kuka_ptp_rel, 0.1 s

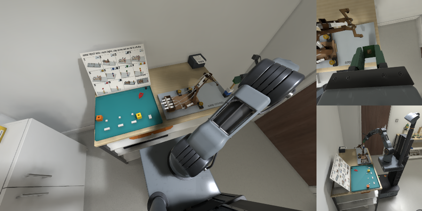R joints 69 35 84 48 54 -95, 367 -492 195, 65 -2 -76, -2 -100 2, 29. Torso joints 466. Base. Camera 8 145 682, 54 -17 -82, -30 -95 0

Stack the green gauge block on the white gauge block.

PTP_REL {A1 -0.03, A2 1.08, A3 0.55, A4 0.95, A5 -1.07, A6 -1.54}
GRIP(0.1)
